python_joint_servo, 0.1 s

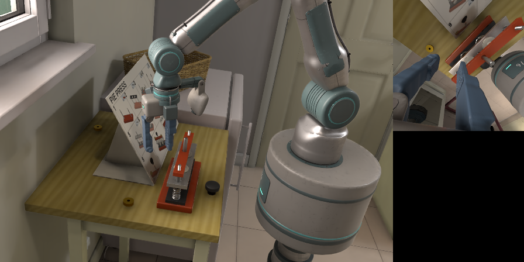R joints -23 23 110 -1 51 -94, 472 180 175, -7 -5 -100, -88 -47 9, 41. Torso joints 170. Base. Camera 348 1070 710, 5 -88 -47, -99 -11 11
arm.servo_j([-0.395, 0.409, 1.923, -0.023, 0.895, -1.648])
arm.gripper.move(0.041)
torso.move(0.170)
base.move(0.000, 0.000, 0.000)

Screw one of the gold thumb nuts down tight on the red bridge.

arm.servo_j([-0.421, 0.556, 1.822, -0.050, 0.835, -1.874])
